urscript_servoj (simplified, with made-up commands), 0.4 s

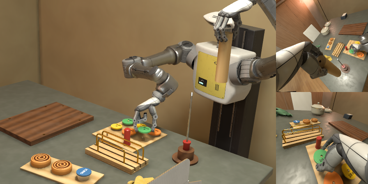R joints 82 19 -61 85 -142 93 -65, 670 125 67, 23 35 -91, 84 -55 0, 36, tips 13 14 134, 16 85 135, 7 48 69, -11 45 61. L joints 108 84 -46 88 104 -106 22, 538 411 526, 0 0 -100, -96 27 0, 38, tips 14 -24 133, 24 -78 135, 6 -78 135, -11 -72 131. Torso joints 518. Base. Camera 1722 1374 822, -59 -73 -34, -79 61 5
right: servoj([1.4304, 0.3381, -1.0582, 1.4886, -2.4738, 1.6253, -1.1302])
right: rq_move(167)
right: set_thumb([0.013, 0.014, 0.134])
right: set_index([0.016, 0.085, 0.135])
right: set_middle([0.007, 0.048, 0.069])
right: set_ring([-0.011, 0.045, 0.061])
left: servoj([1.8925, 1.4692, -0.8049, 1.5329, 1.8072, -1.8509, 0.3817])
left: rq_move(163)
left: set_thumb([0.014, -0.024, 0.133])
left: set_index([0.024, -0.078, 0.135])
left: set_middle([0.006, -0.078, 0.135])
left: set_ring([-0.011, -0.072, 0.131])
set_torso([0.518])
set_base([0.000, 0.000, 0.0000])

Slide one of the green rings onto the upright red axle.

right: servoj([1.5495, 0.3310, -0.9584, 1.4372, -2.3492, 1.5906, -1.3345])
right: rq_move(203)
right: set_thumb([0.013, 0.029, 0.132])
right: set_index([0.017, 0.072, 0.133])
right: set_middle([0.007, 0.048, 0.068])
right: set_ring([-0.011, 0.046, 0.060])
left: servoj([1.8915, 1.4701, -0.8048, 1.5351, 1.8076, -1.8498, 0.3828])
left: rq_move(200)
left: set_thumb([0.014, -0.051, 0.125])
left: set_index([0.023, -0.060, 0.130])
left: set_middle([0.006, -0.068, 0.132])
set_torso([0.519])
set_base([0.000, 0.000, -0.0003])
